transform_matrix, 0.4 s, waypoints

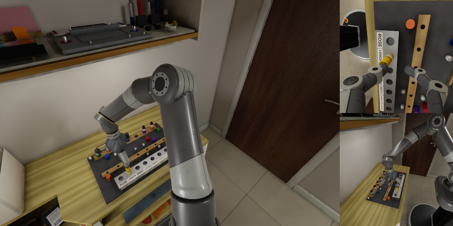R 535 53 118, -17 -2 -98, 98 7 -17, 35, tips 0 -30 176, 30 125 157, 0 28 178, -30 124 157. Base. Camera 10 109 841, 64 -42 -64, -56 -83 0
matrix: -0.072 0.982 -0.174 0.535 0.997 0.070 -0.015 0.053 -0.003 -0.174 -0.985 0.118; gripper: 0.035; thumb: 0.000 -0.030 0.176; index: 0.030 0.125 0.157; middle: 0.000 0.028 0.178; ring: -0.030 0.124 0.157
base: 0.000 0.000 0.000

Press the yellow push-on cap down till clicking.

matrix: -0.071 0.991 -0.116 0.557 0.997 0.071 -0.011 0.057 -0.003 -0.116 -0.993 0.137; gripper: 0.034; thumb: 0.000 -0.029 0.177
